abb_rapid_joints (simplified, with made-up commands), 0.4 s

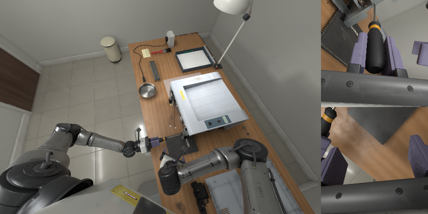R joints 60 14 -119 139 23 -110 130, 233 -42 195, 47 -1 -88, -2 -100 0, 94. L joints 13 47 -85 111 -109 -36 5, 276 74 129, 63 -78 0, -48 -39 79, 24. Torso joints 461. Base. Head 24 66. Camera 214 24 827, 37 17 -91, 41 -91 0
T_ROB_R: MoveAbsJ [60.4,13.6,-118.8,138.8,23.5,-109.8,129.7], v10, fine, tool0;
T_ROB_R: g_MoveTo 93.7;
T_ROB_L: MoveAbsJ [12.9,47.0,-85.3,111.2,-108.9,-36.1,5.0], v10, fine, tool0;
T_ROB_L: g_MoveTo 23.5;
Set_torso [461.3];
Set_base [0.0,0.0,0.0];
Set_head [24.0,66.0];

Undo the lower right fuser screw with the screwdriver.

T_ROB_L: MoveAbsJ [6.6,46.5,-76.7,111.1,-115.2,-31.3,-44.1], v100, fine, tool0;
T_ROB_L: g_MoveTo 0.3;
Set_base [0.1,-0.1,0.0];
Set_head [23.9,66.0];
